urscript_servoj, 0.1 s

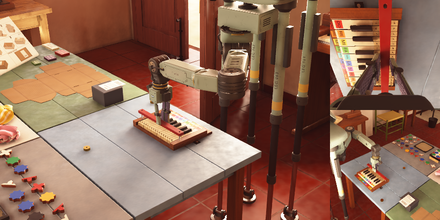R joints -38 93 92 137 90 87 0, 514 -164 80, 0 0 -100, 99 -15 0, 23. Torso joints 613. Base. Camera 1759 1063 999, -64 -62 -45, -68 73 -3
servoj([-0.6715, 1.6197, 1.6073, 2.3848, 1.5629, 1.5144, 0.0085])
rq_move(206)
set_torso([0.613])
set_base([0.000, 0.000, 0.0000])

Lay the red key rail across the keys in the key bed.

servoj([-0.6670, 1.6160, 1.6170, 2.3827, 1.5727, 1.5102, 0.0060])
rq_move(255)
